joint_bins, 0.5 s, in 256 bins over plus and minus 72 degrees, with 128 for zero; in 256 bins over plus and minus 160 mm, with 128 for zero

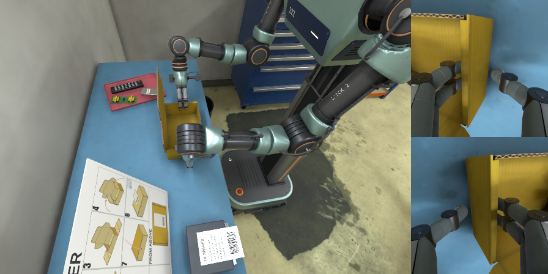R joints 9 -8 94 17 -101 -84, 466 -94 50, 1 42 -91, 2 91 42, 27, tips 0 -24 145, 12 20 145, -12 20 146. L joints 11 0 92 25 -102 -86, 475 142 49, -1 -41 -91, 2 91 -41, 26, tips 0 24 146, 12 -19 146, -12 -19 146. Torso joints 783. Base. Camera 516 517 662, -15 -57 -81, -98 18 6

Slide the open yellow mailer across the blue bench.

128 128 128 128 128 128 55 128 128 128 128 130 129 128 130 129 128 128 128 128 128 128 54 128 128 128 128 125 128 128 125 128 128 128 128 128
